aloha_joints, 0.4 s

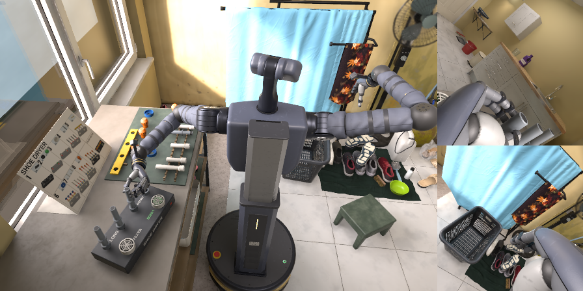R joints 36 117 -32 119 103 -50 16, 411 -460 262, 0 0 -100, 100 0 0, 96, tips 15 -12 123, 21 106 124, 4 106 125, -13 107 122, -28 104 102. L joints 58 30 126 115 29 41 4, -194 519 175, -94 35 0, 35 94 0, 15, tips 14 -32 124, 22 -62 125, 3 -62 125, -10 -43 56, -22 -42 51. Torso joints 648. Base. Camera -861 75 1113, 71 9 -70, 11 -99 -1
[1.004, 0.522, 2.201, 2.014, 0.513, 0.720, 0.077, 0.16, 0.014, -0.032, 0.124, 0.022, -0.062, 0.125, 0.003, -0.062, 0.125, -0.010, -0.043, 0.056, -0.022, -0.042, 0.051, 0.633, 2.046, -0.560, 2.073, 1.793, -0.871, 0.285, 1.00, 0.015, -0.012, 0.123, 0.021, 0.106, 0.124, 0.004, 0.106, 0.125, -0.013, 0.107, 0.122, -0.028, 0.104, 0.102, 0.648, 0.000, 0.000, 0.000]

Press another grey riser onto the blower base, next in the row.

[0.985, 0.512, 2.228, 1.997, 0.520, 0.730, 0.100, 0.00, 0.020, -0.075, 0.099, 0.020, -0.038, 0.115, 0.004, -0.040, 0.113, -0.010, -0.044, 0.056, -0.022, -0.042, 0.050, 0.635, 2.047, -0.562, 2.073, 1.794, -0.870, 0.284, 1.00, 0.015, -0.012, 0.123, 0.021, 0.106, 0.124, 0.004, 0.106, 0.125, -0.013, 0.107, 0.122, -0.028, 0.104, 0.102, 0.648, 0.000, 0.000, 0.000]
